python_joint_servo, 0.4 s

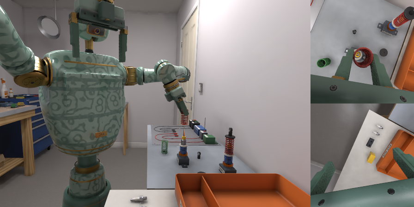R joints 134 32 -102 87 -102 127 -164, 450 -169 1304, 0 0 -100, 11 99 0, 110. L joints 99 47 -90 124 126 -140 3, 432 255 1106, 28 38 -88, 82 -58 1, 32. Torso joints 386. Base. Camera 856 -404 1242, -67 73 -13, 73 68 3
right.servo_j([2.345, 0.562, -1.778, 1.523, -1.782, 2.212, -2.854])
right.gripper.move(0.110)
left.servo_j([1.730, 0.820, -1.575, 2.172, 2.202, -2.446, 0.045])
left.gripper.move(0.032)
torso.move(0.386)
base.move(0.000, 0.000, 0.000)

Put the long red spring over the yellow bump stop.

right.servo_j([2.346, 0.562, -1.779, 1.523, -1.783, 2.213, -2.855])
left.servo_j([1.604, 0.833, -1.576, 2.179, 2.048, -2.400, 0.018])
left.gripper.move(0.001)
